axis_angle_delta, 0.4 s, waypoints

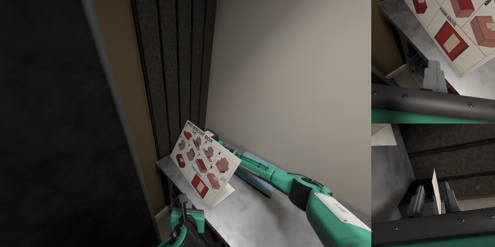R 843 -252 938, 86 51 -7, 6 4 100, 30. L 406 -53 985, 79 -16 -59, -20 -98 0, 0. Base. Camera 144 -12 1539, 85 -9 -52, -11 -99 0

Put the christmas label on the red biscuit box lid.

right position: 2.7 1.7 -0.1; rotation: -0.01 -1.00 0.02 0.4
left position: 0.0 0.0 0.0
base: 0.0 0.0 0.0
